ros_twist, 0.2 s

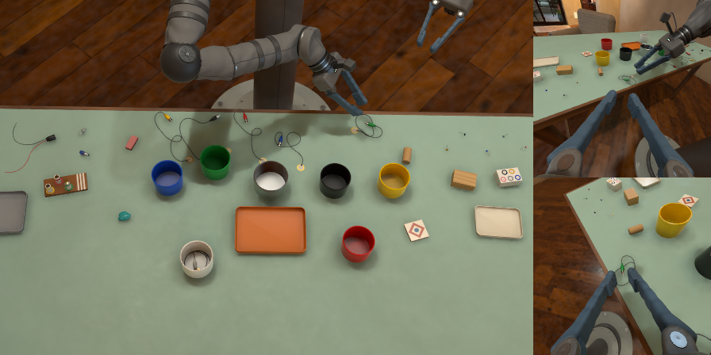R 480 -13 871, 53 45 -72, 64 -77 0, 23. L 424 228 943, 45 -79 -42, -88 -47 -5, 23. Camera 1294 -753 2422, -41 24 -88, 45 89 3

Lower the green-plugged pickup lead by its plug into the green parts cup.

right_twist: {linear: {x: 0.032, y: 0.028, z: -0.041}, angular: {x: 0.00, y: 0.00, z: 0.00}}
right_gripper: {position: 0.023}
left_twist: {linear: {x: 0.000, y: 0.000, z: 0.000}, angular: {x: 0.00, y: 0.00, z: 0.00}}
left_gripper: {position: 0.023}
